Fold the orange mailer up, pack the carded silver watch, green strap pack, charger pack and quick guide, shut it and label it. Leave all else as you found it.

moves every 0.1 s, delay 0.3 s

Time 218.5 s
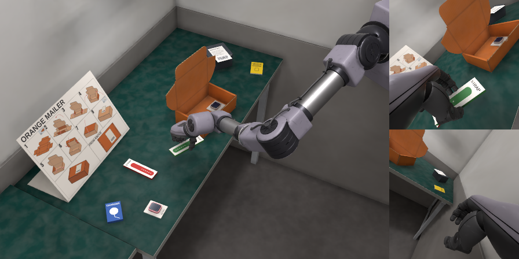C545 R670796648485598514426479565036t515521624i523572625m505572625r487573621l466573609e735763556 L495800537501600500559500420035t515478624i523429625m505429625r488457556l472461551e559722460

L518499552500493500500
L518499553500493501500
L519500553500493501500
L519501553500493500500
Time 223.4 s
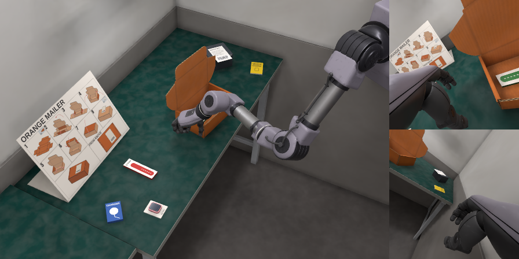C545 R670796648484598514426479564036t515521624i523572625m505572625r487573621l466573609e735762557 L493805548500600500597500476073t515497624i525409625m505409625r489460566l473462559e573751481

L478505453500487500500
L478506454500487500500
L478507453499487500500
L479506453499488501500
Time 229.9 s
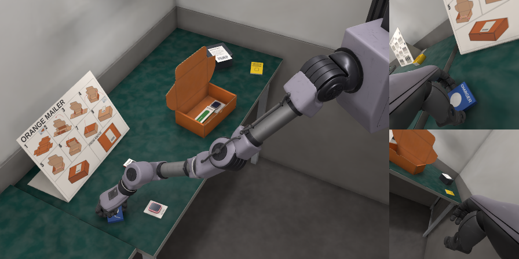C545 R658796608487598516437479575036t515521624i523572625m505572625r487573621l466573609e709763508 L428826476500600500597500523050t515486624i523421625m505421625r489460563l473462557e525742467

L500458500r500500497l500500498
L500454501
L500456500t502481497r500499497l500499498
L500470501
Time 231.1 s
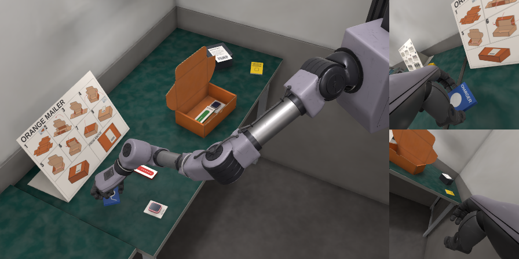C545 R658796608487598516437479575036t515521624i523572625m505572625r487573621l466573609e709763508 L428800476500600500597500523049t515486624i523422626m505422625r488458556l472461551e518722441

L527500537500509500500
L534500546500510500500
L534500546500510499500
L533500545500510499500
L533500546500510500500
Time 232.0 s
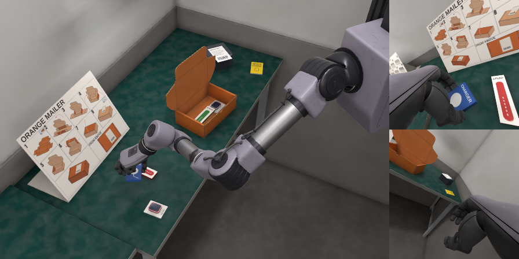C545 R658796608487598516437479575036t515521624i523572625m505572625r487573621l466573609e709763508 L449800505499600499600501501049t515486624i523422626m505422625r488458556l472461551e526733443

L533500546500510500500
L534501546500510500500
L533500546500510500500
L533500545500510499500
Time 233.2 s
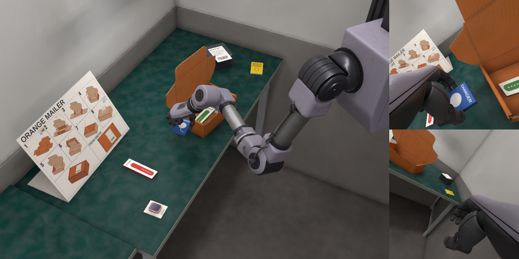C545 R658796608487598516437479575036t515521624i523572625m505572625r487573621l466573609e709763508 L492800562500600500591500458049t515486624i523422626m505422625r488458556l472461551e561764487

L533500546501510500500
L530503545500509500500
L513517539500507500500
L496532530500504500500
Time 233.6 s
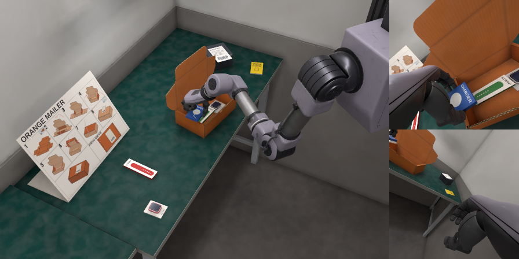C545 R658796608487598516437479575036t515521624i523572625m505572625r487573621l466573609e709763508 L506800581500600500584500445049t515486624i523422626m505422625r488458556l472461551e573764503

L491542515
L495546504
L499538499501500500500
L499523498t500486498i500507499m500507499l500499500
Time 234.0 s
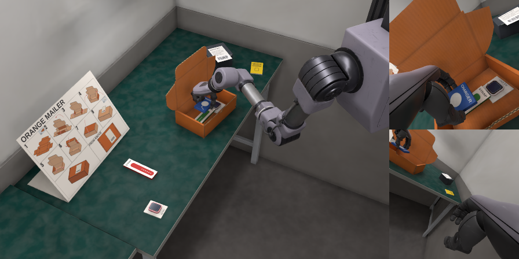C545 R658796608487598516437479575036t515521624i523572625m505572625r487573621l466573609e709763508 L510809597500600499578500438049t515486624i523422626m505422625r488458556l472461551e573760514

L498511499t500495500i500502500m500502500
Lt500501500i500499500m500499500l500501500
Ll500501500
Lt501500500i500499500m500499500
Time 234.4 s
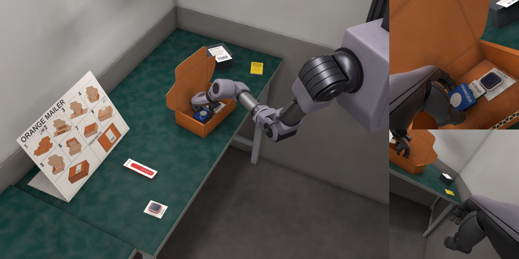C545 R658796608487598516437479575036t515521624i523572625m505572625r487573621l466573609e709763508 L510822597500600500578500438050t514487624i523422625m505422625r488458556l472460551e572760514

Lt501500500i500499500
Lt500503500i500497500m500497500
Lt500506500i501493500m500494500r500501503l500501502
Lt500508500i501491500m500491500r500501505l500501504
Lt500505500r500502506l500500506
Lr500501505l500501505
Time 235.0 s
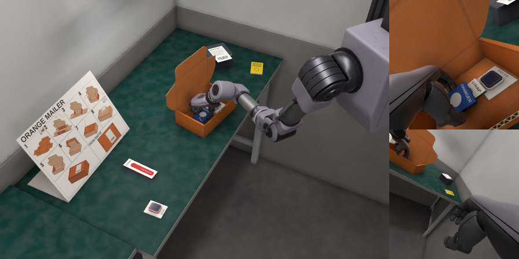C545 R658796608487598516437479575036t515521624i523572625m505572625r487573621l466573609e709763508 L510823597500600500578500438057t515490625i524418626m505418626r488458556l472461551e572760514

Lr500501504l500501504
L500497500r500500503
L500484500
L501470500l500500501
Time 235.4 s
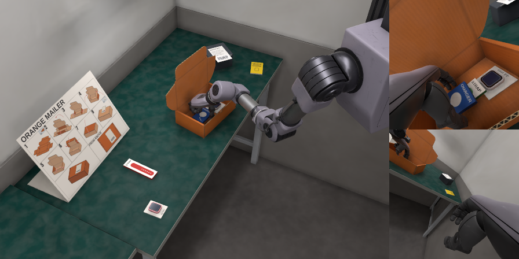C545 R658796608487598516437479575036t515521624i523572625m505572625r487573621l466573609e709763508 L510823597500600500578500438071t515496625i524410626m505410626r489460563l473462557e572760514

L502462499
L503461497
L509467493
L513474490
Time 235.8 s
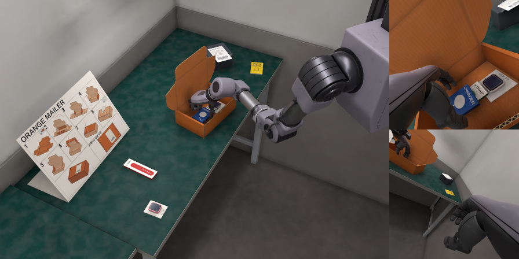C545 R658796608487598516437479575036t515521624i523572625m505572625r487573621l466573609e709763508 L510814597500600500578500438071t515496625i524410626m505410626r489460566l473463559e573761513

L511484492
L506492496
hold
hold
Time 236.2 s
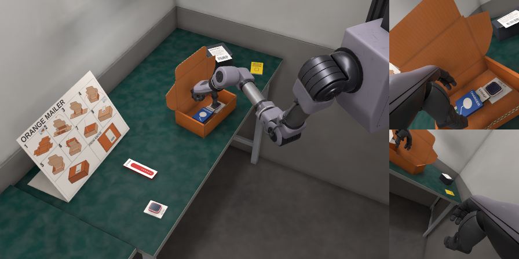C545 R658796608487598516437479575036t515521624i523572625m505572625r487573621l466573609e709763508 L514801594500600501578501438071t515496625i524410626m505410626r489460566l473463560e577762510

L500500500
hold
hold
hold
hold
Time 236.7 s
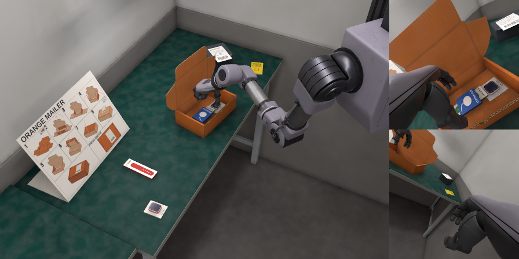C545 R658796608487598516437479575036t515521624i523572625m505572625r487573621l466573609e709763508 L515800593500600500578500438071t515496625i524410626m505410626r489460566l473463560e578762510

L501500500
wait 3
Ri500501500
Rt499497501i500505501m500502500r500499500
Rt499487502i501513502m500511502r501489495l501494499
Rt500476501i502524501m500522502r502471476l505477490
Rt500473498i502524499m500527500r502469456l506467472
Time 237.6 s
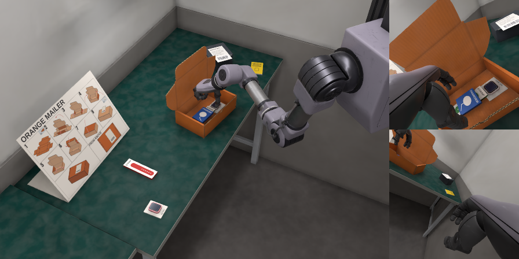C545 R658796608487598516437479575038t515520625i523574626m505573625r487572621l466573609e709763508 L515800593500600500578500438071t515496625i524410626m505410626r489460566l473463560e578762510

Rt501480497m500522498r501483458l505473459
Ri501509497r500496475l502488466
Rt500496499r500501489l500499483
Rr500500494l500500494
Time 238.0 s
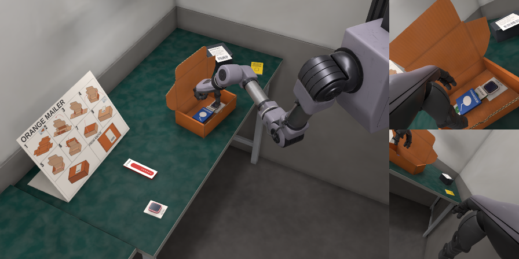C545 R658796608487598516437479575094t515492624i525601626m505601626r489539579l473538580e709763508 L515800593500600500578500438071t515496625i524410626m505410626r489460566l473463560e578762510

Rr500501496l500501496
B500499505
B500499513
B501499524
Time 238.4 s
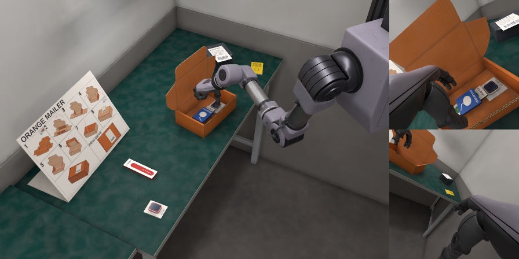C545 R658796608487598516437479575096t515488623i526605624m505606625r489540567l473537562e709763508 L515800593500600500578500438071t515496625i524410626m505410626r489460566l473463560e578762510

L499500500 B501499533
B501498543
B500497551
B500497558
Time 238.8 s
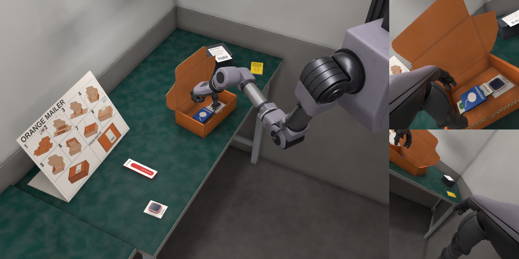C545 R651796609486598515432479571096t515488623i526606624m505606625r489540566l473537560e708763513 L509800586500600500582500443071t515496625i524410626m505410626r489460566l473463560e577762507

B501497564
B501497571
B501497575
B501497579
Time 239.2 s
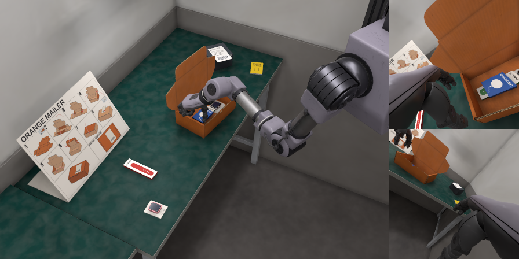C545 R633796610484598512421479558096t515488623i526606624m505606625r489540566l473537560e705763525 L497800563500600500590500457071t515496625i524410626m505410626r489460566l473463560e577762497

B501497583
B501496585
B501496584
B501496582
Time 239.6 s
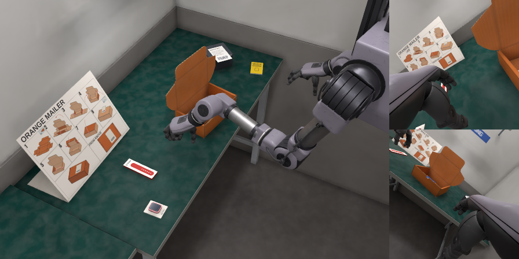C545 R608796607481598508410480539096t515488623i526606624m505606625r489540566l473537560e697763540 L486800530500600500598500479071t515496625i524410626m505410626r489460566l473463560e579762484

B501497581
B501497578
B501497572
B501497566
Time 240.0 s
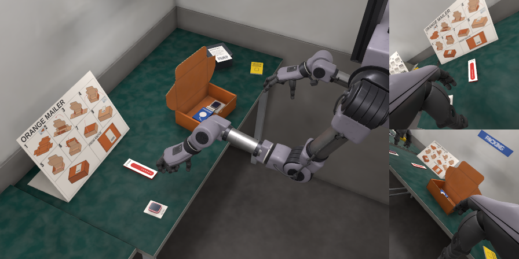C545 R583796597480598504403480516096t515488623i526606624m505606625r489540566l473537560e686763553 L483800493500600500600500503071t515496625i524410626m505410626r489460566l473463560e585762471

B501497559
B501498551
B500498544
B500498536
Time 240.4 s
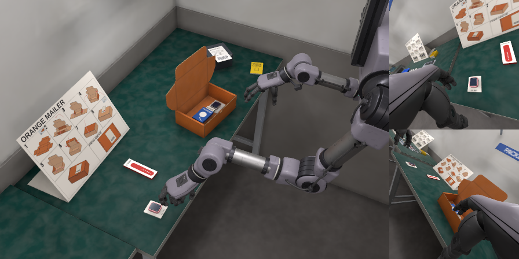C545 R565796584480598500402480497096t515488623i526606624m505606625r489540566l473537560e674763562 L487800463500600500597500523071t515496625i524410626m505410626r489460566l473463560e591762461

B500499526
B500500515
hold
hold
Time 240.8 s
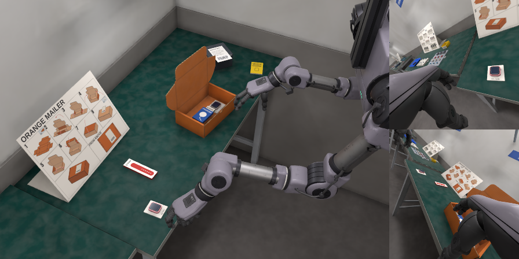C545 R556796576480598497403480486096t515488623i526606624m505606625r489540566l473537560e667763566 L492800447500600500594500533071t515496625i524410626m505410626r489460566l473463560e596762457

hold
hold
hold
hold
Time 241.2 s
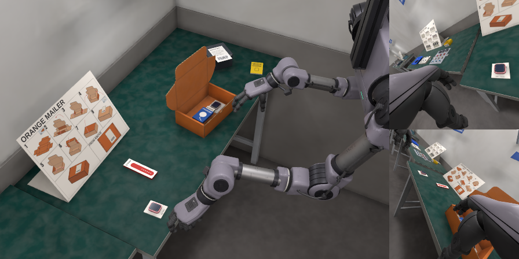C545 R555796575480598497403479485096t515488623i526606624m505606625r489540566l473537560e667763567 L493800446500600500594500534071t515496625i524410626m505410626r489460566l473463560e596762456

R501501504i500499501
R504503521500502499500t500504501i499491501m500496500
R508507540500504498500t500507501i499489501m500493500
R510508551500504498500t500509501i499489500m500490500
R511508552500504498500i500496500m500490500
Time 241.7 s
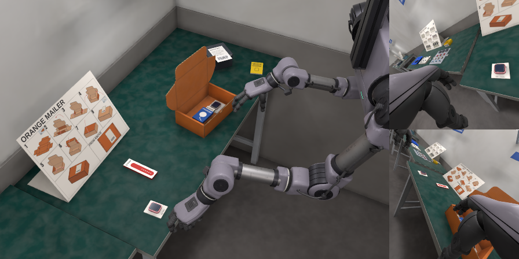C545 R555796577480598497403479486096t515488623i526605624m505606625r489540566l473537560e668761572 L493800445500600500594500534071t515496625i524410626m505410626r489460566l473463560e596762456

R510508551500505498500t500505500i500497500m500495500
R510509551500505498500t500505500m500496500
R510509551501505498500i500497501m500499500
R510509550501505497500t500508501i500496501m500495500r500500498l500500498
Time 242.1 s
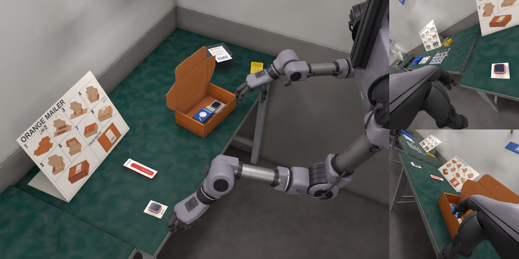C545 R560800597483598498402483491081t515497624i525593625m505594625r489540566l473537560e673747602 L493800446500600500594500534071t515496625i524410626m505410626r489460566l473463560e596762456

R510509551500505497500t500501500i500501500m500499500r500499500l500500499
R511509552500505498500r500500501
R511508551501504498500i500502500r500500501l500500501
R511509551501504498500
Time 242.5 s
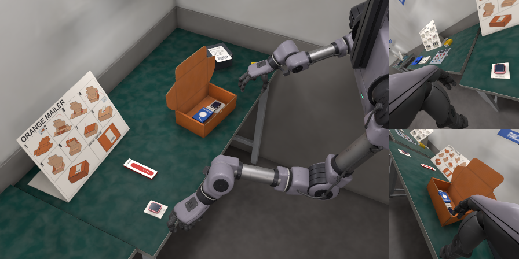C545 R564803619487599499401487499070t515504625i524589626m505590625r489540565l473537559e671730620 L493800446500600500594500534071t515496625i524410626m505410626r489460566l473463560e596762456

R509509550500505498500
R510509552500505497500
R510508552501505497500
R510509552501505497500i500500499
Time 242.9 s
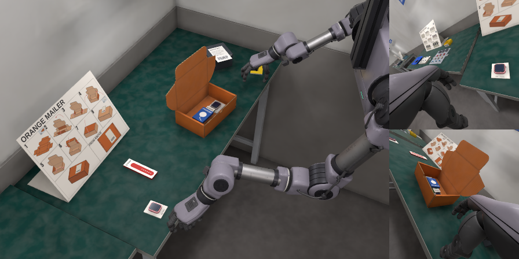C545 R569807640489599500401489505074t515502624i525591626m505591625r489540566l473537559e667720629 L493800446500600500594500534071t515496625i524410626m505410626r489460566l473463560e596762456

R510510552501505497500
R509508550500504497500
R509507548500504498500
R509507544500504498500
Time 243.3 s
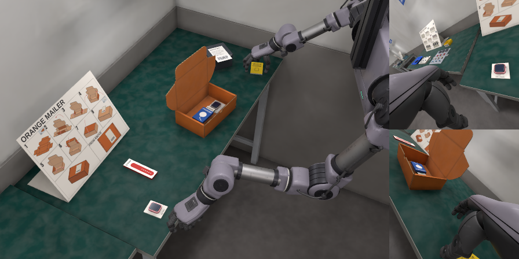C545 R574811662493600500401493512074t515502624i525591625m505591625r489540566l473537559e660718632 L493800446500600500594500534071t515496625i524410626m505410626r489460566l473463560e596762456

R507506528
R503503512
R501501504501501499500
hold
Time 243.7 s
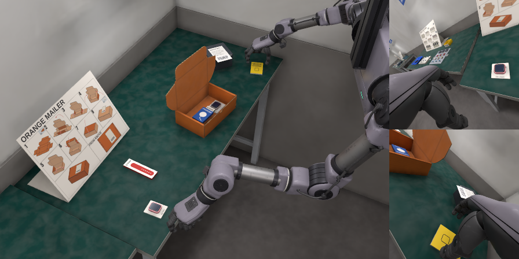C545 R578814682496600500402496518074t515502624i525591625m505591625r489540566l473537559e652723631 L493800446500600500594500534071t515496625i524410626m505410626r489460566l473463560e596762456

hold
R500500500
R500502501
R501515504500499500500
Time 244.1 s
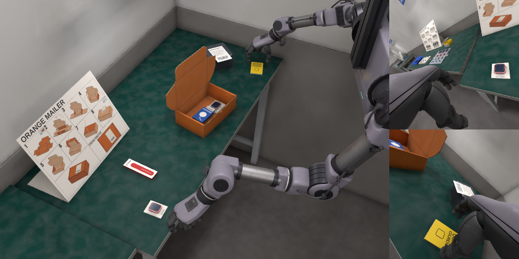C545 R578814683497600501402497519074t515502624i525591625m505591625r489540566l473537559e652723631 L493800446500600500594500534071t515496625i524410626m505410626r489460566l473463560e596762456

R500529506500498500500
R499530502
R498520500500499500500
R501510501
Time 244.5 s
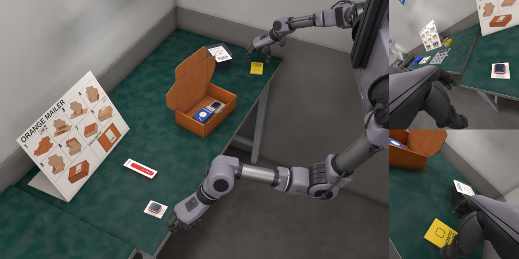C545 R579818685497600501402497518074t515502624i525591625m505591625r489540566l473537559e646729628 L493800446500600500594500534071t515496625i524410626m505410626r489460566l473463560e596762456

hold
hold
Rt500502500i500497500m500498500
Rt500505500i499493500m500495500
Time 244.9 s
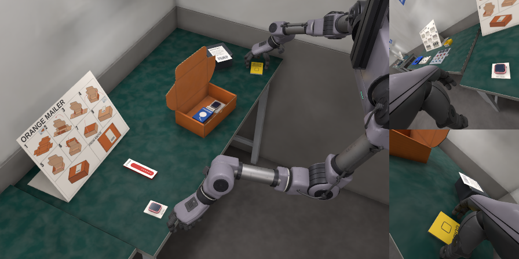C545 R578826685497600500401497516074t515502624i525591625m505591625r489540566l473537559e640733626 L493800446500600500594500534071t515496625i524410626m505410626r489460566l473463560e596762456

Rt500505500
Rt500505500i499494500m500495500
Rt500505500i499494500m500495500
Rt500505500i499494500m500495500
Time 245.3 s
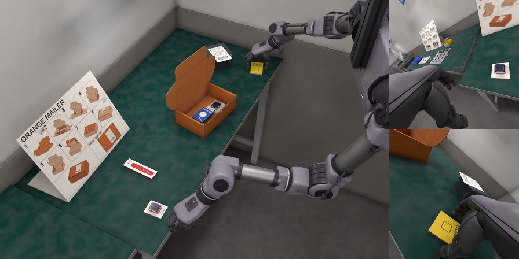C545 R578826685497600501401497516067t515505624i524586625m505588625r489540566l473537559e640733626 L493800446500600500594500534071t515496625i524410626m505410626r489460566l473463560e596762456

Rt500505500i500495500m500495500
Rt500504500i500495500m500495500
Rt500504500i500495500m500495500
Rt500499500m500495500
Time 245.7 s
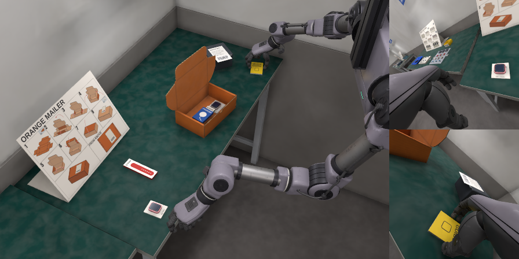C545 R578826685497600501401497516054t515511624i523579625m505582625r489540566l473537559e640733626 L493800446500600500594500534071t515496625i524410626m505410626r489460566l473463560e596762456

Ri500496500m500495500
Ri500496500m500495500
Ri500501500m500494500
Rt500504500i500499500m500498499
Rt500510499i500497499m500496498r500500498l500500498
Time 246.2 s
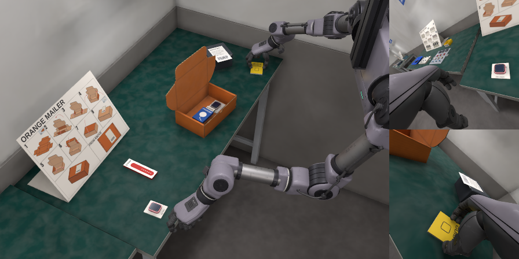C545 R578825685497600501401497516048t515512624i523573625m505575626r489540566l473537559e640733626 L493800446500600500594500534071t515496625i524410626m505410626r489460566l473463560e596762456

Rt500515498i500494499m500494498r500500497
Rt501515498i500494499m500493498r500500497l500500497
Rr500500497
R501501499r500500497l500500498
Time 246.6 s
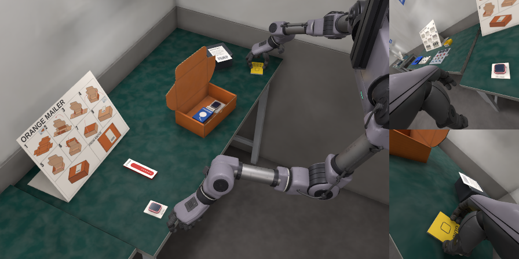C545 R578825685497600501401497516041t515517624i523573625m505575625r489540564l473537558e640733626 L493800446500600500594500534071t515496625i524410626m505410626r489460566l473463560e596762456

Rr500500497l500500498
Rr500500497l500500498
hold
R501500499r500501497l500501498
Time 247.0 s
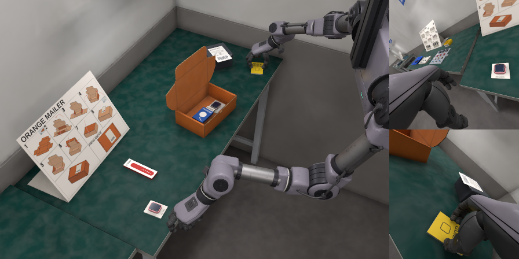C545 R578825685497600501401497516041t515517624i523573625m505575625r489540560l473537555e640733626 L493800446500600500594500534071t515496625i524410626m505410626r489460566l473463560e596762456

hold
R500500500
Rr500501499l500501498
R500499500
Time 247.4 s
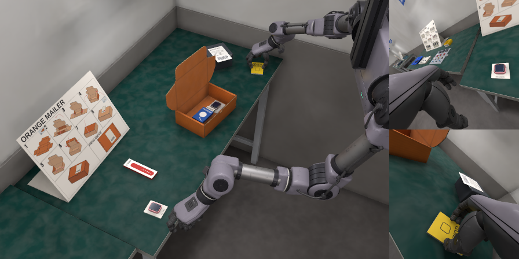C545 R578825685497600501401497516041t515517624i523573625m505575625r488541557l473538553e641733626 L493800446500600500594500534071t515496625i524410626m505410626r489460566l473463560e596762456

R500499500
hold
R499499500
hold
R500496500
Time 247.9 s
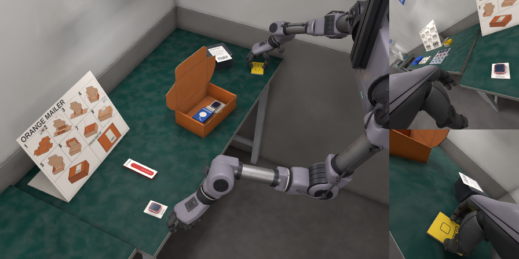C545 R579825685497600501401497516041t515517624i523572625m505575625r488542556l472539551e641733626 L493800446500600500594500534071t515496625i524410626m505410626r489460566l473463560e596762456

R500493500
R501487501
R500481500
R500470501
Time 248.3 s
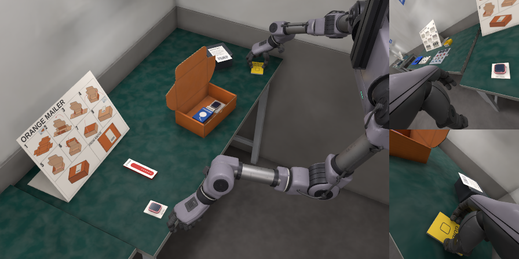C545 R578824685497600501401497516041t515517624i523572625m505575625r488542556l472539551e643732627 L493800446500600500594500534071t515496625i524410626m505410626r489460566l473463560e596762456

R500460501
R500456501
R500460499
R499475498
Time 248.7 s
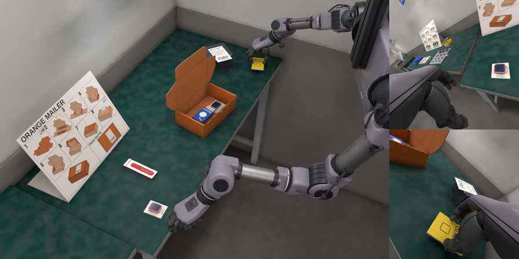C545 R578814685497600501401497516041t515517624i523572625m505575625r488542556l472539551e651721633 L493800446500600500594500534071t515496625i524410626m505410626r489460566l473463560e596762456

R499488498
hold
R500499500
hold
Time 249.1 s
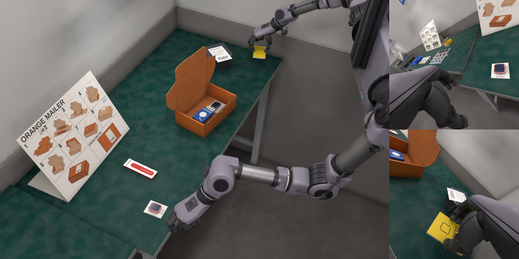C545 R578800685497600501401497516041t515517624i523572625m505575625r488542556l472539551e652703639 L493800446500600500594500534071t515496625i524410626m505410626r489460566l473463560e596762456

hold
hold
hold
hold
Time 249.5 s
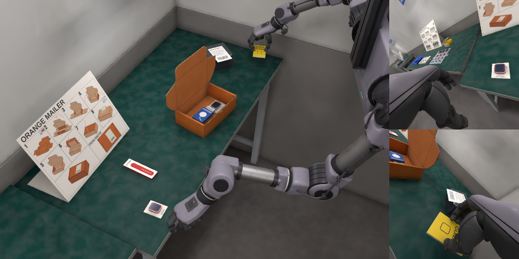C545 R578800685497600501401497516041t515517624i523572625m505575625r488542556l472539551e652702639 L493800446500600500594500534071t515496625i524410626m505410626r489460566l473463560e596762456

R501500500
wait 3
R494500491500502500500
R487500481500503500500
R483500474500503500500
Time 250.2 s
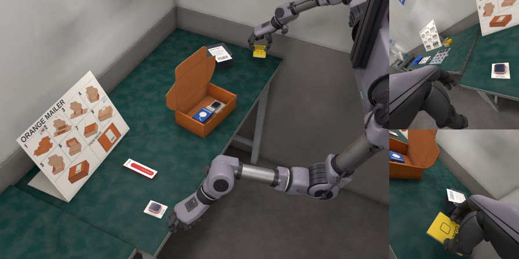C545 R579800685497600501401497516041t515517624i523572625m505575625r488542556l472539551e652702639 L493800446500600500594500534071t515496625i524410626m505410626r489460566l473463560e596762456

R482501472500504500500
R479501469500505501500
R477500467500505501500
R475500464500506501500
